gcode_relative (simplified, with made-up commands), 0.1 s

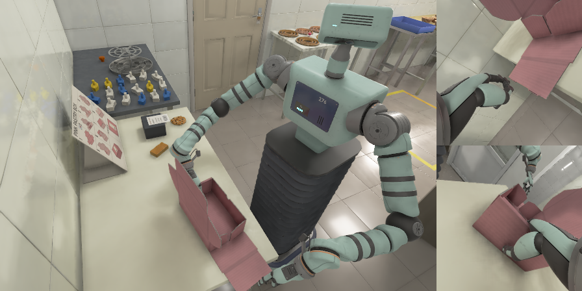R 516 -128 22, 2 11 -99, 9 99 11, 4, tips 12 40 102, 18 55 104, 4 57 104. L 487 322 39, 4 -2 -100, -96 29 -4, 0, tips 28 -66 79, 24 -93 102, 4 -34 54. Base. Camera 830 433 871, -44 -60 -67, -83 56 5

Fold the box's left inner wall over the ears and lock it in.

T1 G91 G1 X0.0 Y0.0 Z0.0 A0.0 B0.0 C0.0 S0.0
T2 G91 G1 X-2.0 Y-0.6 Z-10.6 A-3.7 B-0.1 C0.5 S0.0
